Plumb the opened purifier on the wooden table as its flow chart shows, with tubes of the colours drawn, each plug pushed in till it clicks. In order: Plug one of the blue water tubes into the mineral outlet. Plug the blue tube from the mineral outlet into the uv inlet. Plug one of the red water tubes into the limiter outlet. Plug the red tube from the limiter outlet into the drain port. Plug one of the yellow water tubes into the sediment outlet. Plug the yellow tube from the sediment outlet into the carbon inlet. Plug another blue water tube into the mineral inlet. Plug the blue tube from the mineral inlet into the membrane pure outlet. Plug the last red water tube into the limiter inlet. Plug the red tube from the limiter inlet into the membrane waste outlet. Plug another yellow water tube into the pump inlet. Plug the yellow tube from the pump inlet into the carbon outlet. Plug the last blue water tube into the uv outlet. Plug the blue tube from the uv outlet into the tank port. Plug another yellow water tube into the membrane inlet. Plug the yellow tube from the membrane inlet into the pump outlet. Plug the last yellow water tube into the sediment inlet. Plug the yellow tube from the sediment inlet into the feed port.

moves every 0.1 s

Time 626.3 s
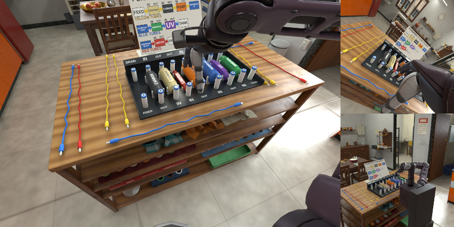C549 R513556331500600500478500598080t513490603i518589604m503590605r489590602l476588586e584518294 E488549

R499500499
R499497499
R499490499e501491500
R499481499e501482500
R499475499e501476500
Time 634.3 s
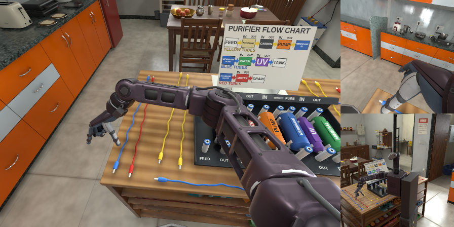C549 R444611315498587451400502508061t513489603i513589604m505537563r492534555l482533550e532572317 E488549

B486481553
B484479561
B482477568
B480474575
B480472579
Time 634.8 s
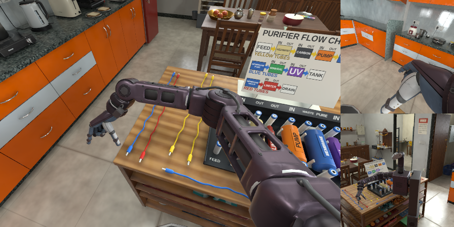C549 R444611316498587451400502507061t513489603i513589604m505537563r492534555l482533550e531572317 E488549

B479472581
B479472581
B479472580
B480473577
B481475572
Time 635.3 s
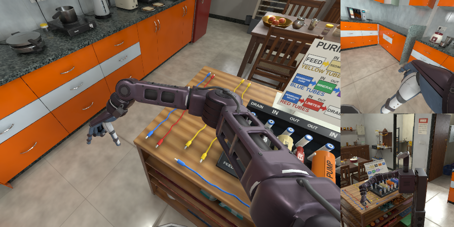C549 R444611316498587452400502507061t513489603i513589604m505537563r492534555l482533550e531572317 E488549

B483477565
B485480557
B488484548
B490487537
B493491526
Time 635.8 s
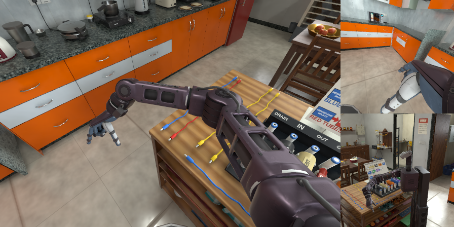C549 R443611316498587452400502507061t513489603i513589604m505537563r492534555l482533550e531572317 E488549

B496495514
hold
hold
hold
hold
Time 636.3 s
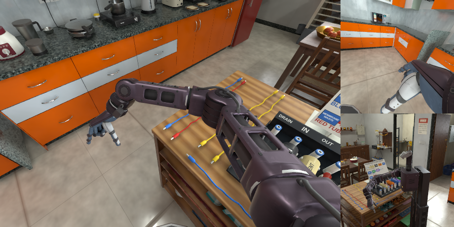C549 R444611316498587452400502507061t513489603i513589604m505537563r492534555l482533550e531572317 E488549

hold
E491499
E467496
E436493
E410490
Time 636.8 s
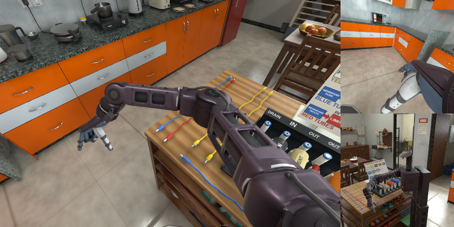C548 R435611309503587452400502497061t513489603i513589604m505537563r492534555l482533550e522572320 E482548

E403490
E418491
E448494
hold
hold
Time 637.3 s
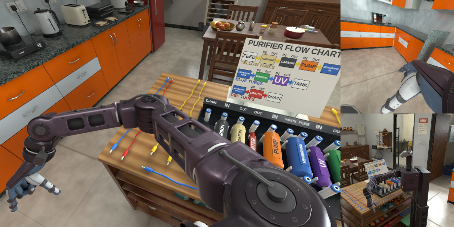C546 R410612279521587456408502460061t513489603i513589604m505537563r492534555l482533550e486573321 E460546

hold
hold
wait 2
R501501504500502500500t500507501i500493501
R501504511500504500500t500511498i500489497
R503508523500507500500t500511495i500487492
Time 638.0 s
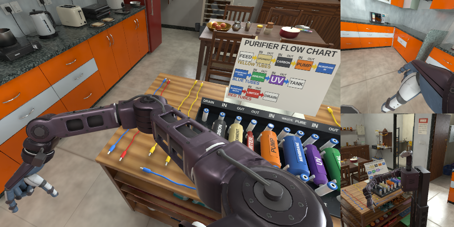C546 R410613281520587456408502462051t513495604i513582605m505537563r492534555l482533550e487574322 E459546

R505512534500511500500t500512489i500487487
R508515543500514500500t500511488i500490489
R511517548501515500500t500512491i500490494
R513517549501516500500t501511495i501490498
R515517549500516500500t501510498i501495500e526504509
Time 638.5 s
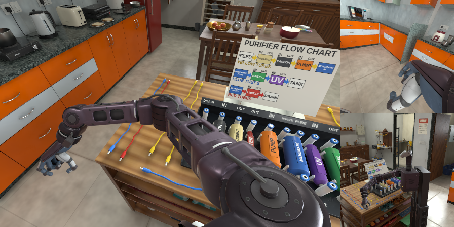C546 R414621303509587452401502485024t513513591i513564591m505537563r492534555l482533550e498577326 E459546

R517517548500516500500t501504500i501495500e526503508
R519517548500516500500t500501500
R522517546501516500500i500498500
R524517546501516500500t500501500
R526517544500515500500t500500499i500498500
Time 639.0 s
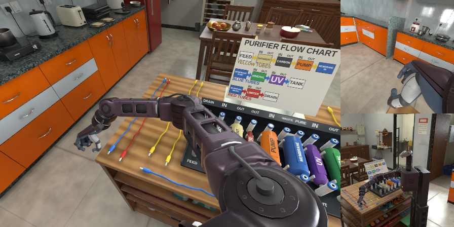C546 R423630328495587452401502514017t514518590i514559591m505537563r492534555l482533550e512580329 E459546

R527517542500515500500t500504499i501494499m500500498r500500499l500500499
R525519536501514500500t500501500i500499500m500500499r499500500l501500500
R521520529501511500500t500501501i499502501r500500501e513505499
R515521520500507500500m500500501r500500501l500500501
R509519512500505500500i500502500
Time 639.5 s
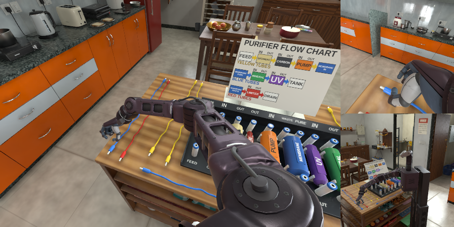C546 R435640346485587454406502535015t514520591i514558592m505537562r492534556l482533550e519584329 E459546

R504515504
R502508501501501500500
R501504499
hold
hold
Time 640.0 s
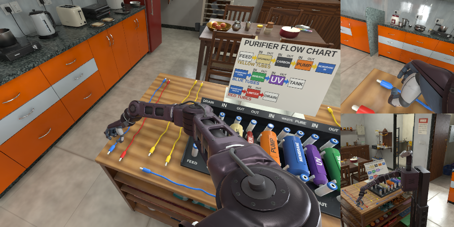C546 R436645348483587454407502537015t514520591i514559591m505537562r492534556l482533550e519586328 E459546

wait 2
R498503495499500500500
R497507491497500501500
R495511488496501502500
R495513487496501502500
R496513489497500501500
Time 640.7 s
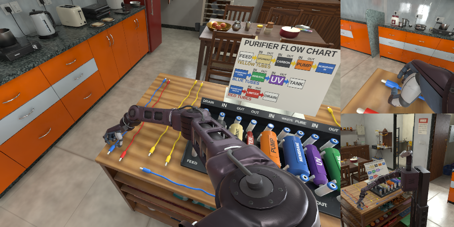C546 R434649344481585450407502537015t514520591i514559591m505537562r492534556l482533550e518590325 E459546

R498511492
R499508495
R499505496
hold
R500503497
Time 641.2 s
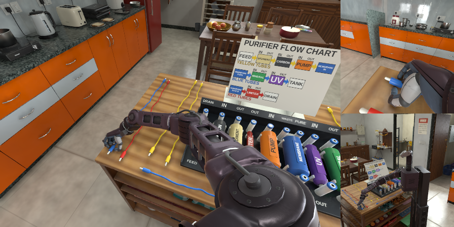C546 R433652342481584449407501537015t514520591i514559591m505537561r492534556l482533550e516592324 E459546

Rt501505499i500495500
hold
Rt501505500
Ri500495500
Ri501495500
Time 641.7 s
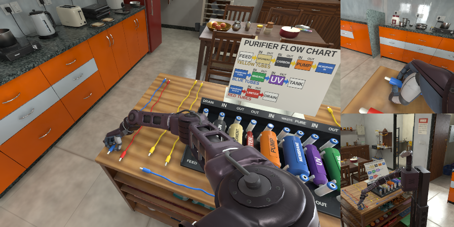C546 R433652342481584449407501537007t515525591i515554591m505537560r492534556l482533550e516592324 E459546

Rt500501500
Rt500502500i501495500
Rt500503498i501496498r500500499l501500499
Rt501511494i502488493m500500499r500500498l501500498
Rt502519489i503482488m500500498r500500497
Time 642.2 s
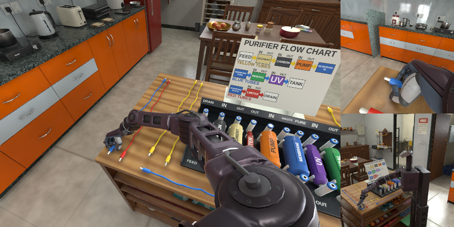C546 R434653342481584449407502537004t515526590i516549591m505537560r492534555l482533550e516592324 E459546

Rt503520488i504482487m500500498l501500498
R500498498m500500498r500500498l501500498
R500494498t502520489m500500498r500500498
R500486499i504482488m500500497r500500498l500500498
R500480498r500500498l500500498
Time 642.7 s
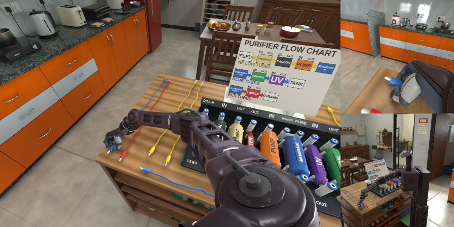C546 R434650342481584449407502537002t515528590i515548591m506537556r492534552l483533547e517591325 E459546

R500479499
R500483499m500500498r500500498l500500498
R500490499
hold
Rm500501499r500501498l500501499
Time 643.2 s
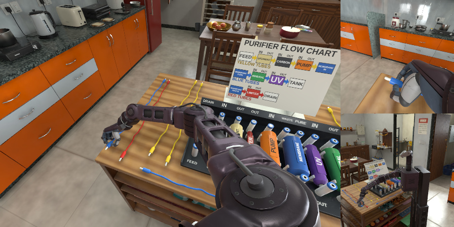C546 R434644342481584449407502537002t514528590i515548591m506537553r492534548l482533544e520587327 E459546

hold
R500499498
R499495498501500500500e501495503
R497490497502499501500e502491505
R495480496505497502500r499501499l500501499e505488506
R494472494507495502500
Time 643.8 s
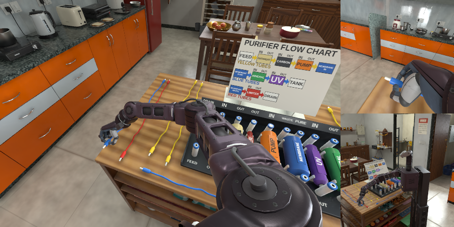C546 R432638341481586452406499535003t514528590i515548591m506538553r492535547l482534543e521584328 E459546

R492463493510493503500
R490457492513492504500
R489454491515491504500
R489453491516491504500
R489453491517490504500e500474507
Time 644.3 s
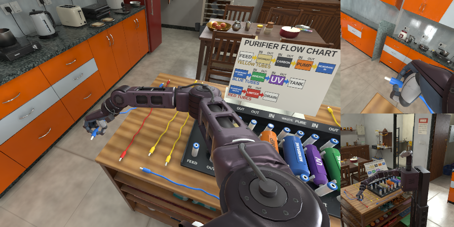C546 R427616338481594473403485518003t514528590i515548591m506538553r491535547l482535543e523573333 E459546

R489453490517490504500e499475506
R489454491517490503500e496475505
R489454491517491503500
R489454490517491503500
R489455490517491502500
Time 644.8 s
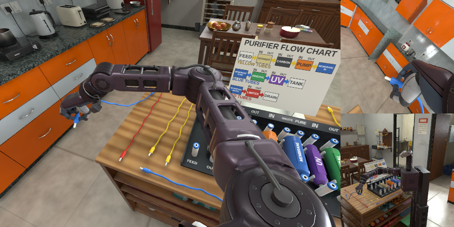C546 R421592335478597499403478495003t514528590i516548591m506538553r491535547l482535543e520561335 E459546

R489454490517490502500
R489455490517491502500
R489454490518491501500
R489455490518491501500e486470497
R490456491517492501500
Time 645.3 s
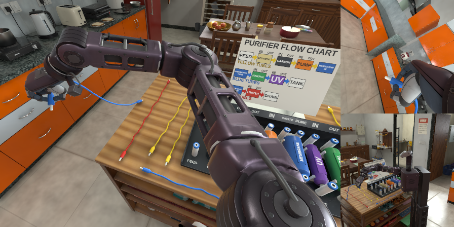C546 R416568331473593526406480473003t514528590i516548591m506538553r491535547l482535543e514546335 E459546

R491460492516493500500
R492464492514493500500
R493471493512494500500
R494477494509496500500
R495481495508497500500
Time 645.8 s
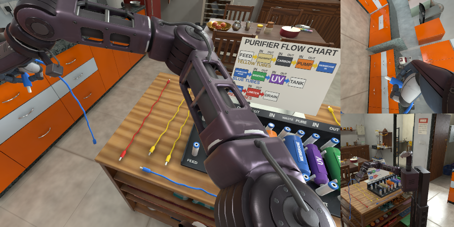C546 R412552329470586542409488460003t514528590i516548591m506538553r491535547l482535543e508536332 E459546

R496484496507497500500
R496484496506497500500
R496484495506497500500
R497485495506498500500
R497485496506498500500
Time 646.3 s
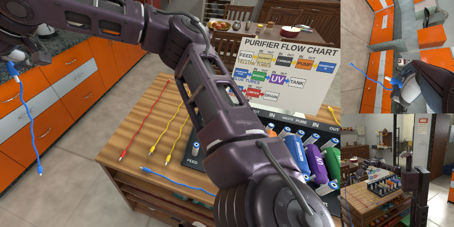C546 R410544328468581549411492454002t514528590i516548591m506538553r491535547l482535543e505531330 E459546

R497485496506497499500
R496485496506497499500
R496485496505498500500e496488496
R496485495504499500500
R497485495504499500500
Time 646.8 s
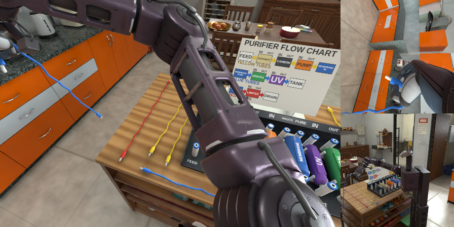C546 R408537327466576555413498450002t514528590i516548591m506538553r491535547l482535543e503527328 E459546

R497485495504498500500
R496485496503498500500
R496485496502499500500
R496484496
R496483495501500500500
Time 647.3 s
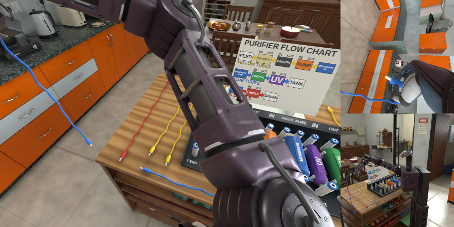C546 R406529326465574557414499449002t514528590i516548591m506538553r491535547l482535543e500523325 E459546

R496483494
R496481495
R495480495
R495481495
R496483495
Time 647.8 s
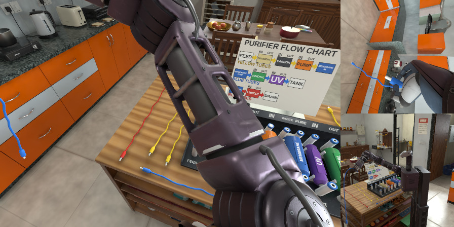C546 R404520324466574557414500449002t514528590i516548591m506538553r491535547l482535543e496518321 E459546

R497487496
R498491497
hold
R500498498
hold
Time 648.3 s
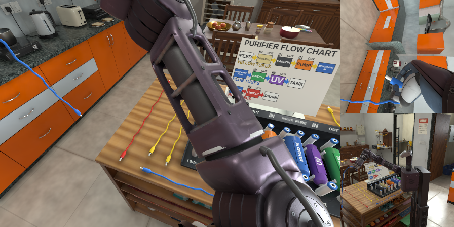C546 R403517324465574557414500449002t514528590i516548591m506538553r491535547l482535543e494516319 E459546

hold
hold
hold
hold
R499500497
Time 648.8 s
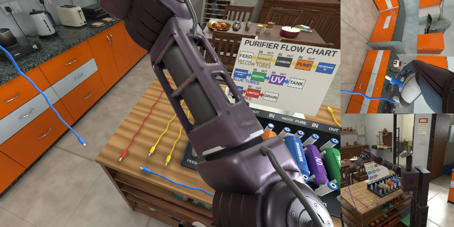C546 R403517324465574557414500449002t514528590i516548591m506538553r491535547l482535543e494516319 E459546

hold
hold
Rt504520488r500501500
hold
hold
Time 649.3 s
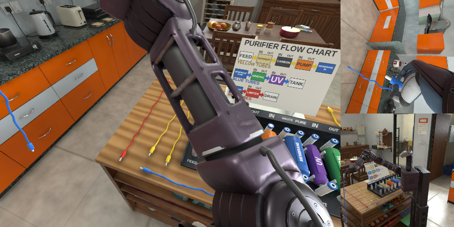C546 R403517324465574557414500449002t514528590i516548591m506538553r491536547l482535543e494516319 E459546

hold
hold
hold
hold
hold
